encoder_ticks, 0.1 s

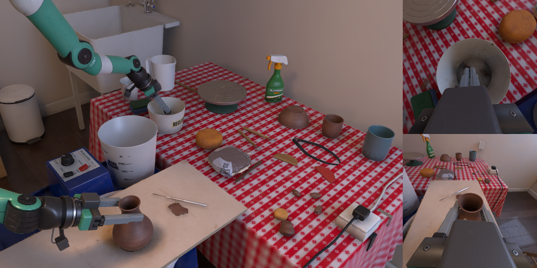R joints -6 -4 78 71 -39 -85, 385 -16 163, 63 66 -41, 72 -69 0, 46. L joints 70 21 50 25 -47 -55, 228 601 75, 44 30 -85, 48 -87 -6, 2. Torso joints 465. Base. Camera 703 -558 799, -23 80 -56, 96 29 2
1985,2008,2938,2851,1602,1079,46,2841,2286,2616,2333,1518,1420,2,465,0,0,2048

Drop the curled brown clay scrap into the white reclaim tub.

1984,2008,2938,2851,1602,1080,44,2838,2346,2496,2334,1544,1416,33,465,0,0,2048
